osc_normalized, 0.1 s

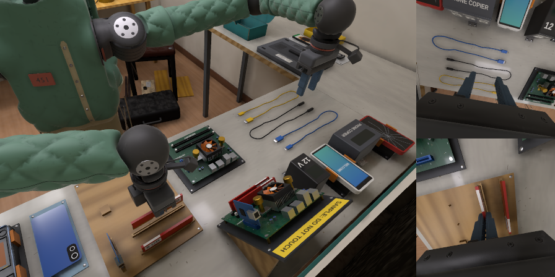R 672 183 52, 0 0 -100, 98 22 0, 4. L 520 690 170, 0 0 -100, 22 -98 0, 44. Camera 975 165 583, -64 29 -71, 39 92 3

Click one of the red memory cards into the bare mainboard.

[-0.096, 0.081, 0.077, 0.000, 0.000, 0.000, 1.00, -0.003, 0.000, 0.001, 0.000, 0.000, 0.000, 0.21]
